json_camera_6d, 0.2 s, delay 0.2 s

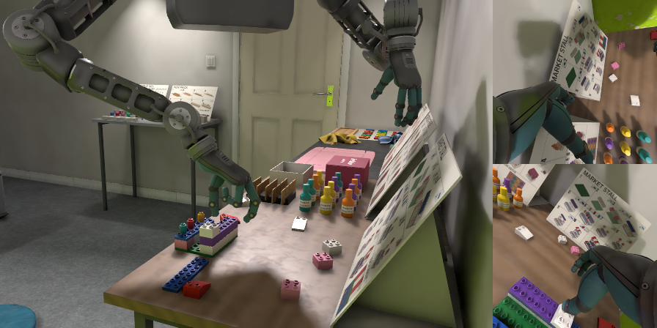R -30 104 863, -2 97 22, 95 8 -29, 58, tips 15 9 124, 24 83 125, 6 82 125, -10 41 62. L 346 -138 993, -17 77 62, -30 -64 71, 96, tips 15 12 123, 21 -106 124, 4 -106 125, -13 -107 122. Base. Camera 390, 2 -97 -22
{"right": {"position": [-0.030, 0.104, 0.863], "rotation": [0.297, -0.208, 0.932, 0.955, 0.081, -0.287], "gripper": 0.058, "thumb": [0.015, 0.009, 0.124], "index": [0.024, 0.083, 0.125], "middle": [0.006, 0.082, 0.125], "ring": [-0.010, 0.041, 0.062]}, "left": {"position": [0.346, -0.138, 0.993], "rotation": [-0.940, 0.061, -0.337, -0.296, -0.640, 0.709], "gripper": 0.096, "thumb": [0.015, 0.012, 0.123], "index": [0.021, -0.106, 0.124], "middle": [0.004, -0.106, 0.125], "ring": [-0.013, -0.107, 0.122]}, "base": [0.000, 0.000, 0.000]}

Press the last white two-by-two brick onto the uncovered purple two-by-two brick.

{"right": {"position": [0.091, 0.104, 0.876], "rotation": [-0.046, -0.223, 0.974, 0.999, 0.007, 0.049], "gripper": 0.058, "thumb": [0.015, 0.010, 0.124], "index": [0.024, 0.083, 0.125], "middle": [0.006, 0.083, 0.125], "ring": [-0.010, 0.040, 0.065]}, "left": {"position": [0.346, -0.138, 0.993], "rotation": [-0.939, 0.061, -0.337, -0.296, -0.640, 0.709], "gripper": 0.096, "thumb": [0.015, 0.012, 0.123], "index": [0.021, -0.106, 0.124], "middle": [0.004, -0.106, 0.125], "ring": [-0.013, -0.107, 0.122]}, "base": [0.000, 0.000, 0.000]}
